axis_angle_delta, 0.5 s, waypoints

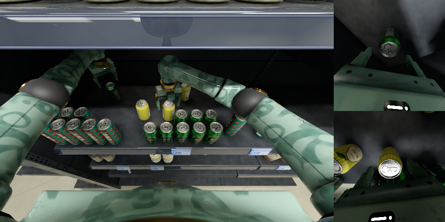R 479 -7 103, -1 0 -100, 26 -97 0, 92. L 636 343 139, 15 14 -98, -71 71 0, 92. Base. Head 0 50. Camera 89 0 525, 64 0 -77, 0 -100 0

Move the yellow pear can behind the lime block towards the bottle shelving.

right position: 0.0 0.0 -2.4; rotation: -0.01 -0.70 -0.71 0.8; gripper: 5.4
left position: 0.0 0.0 0.0
base: 0.0 0.0 0.0
head: -0.1 0.0
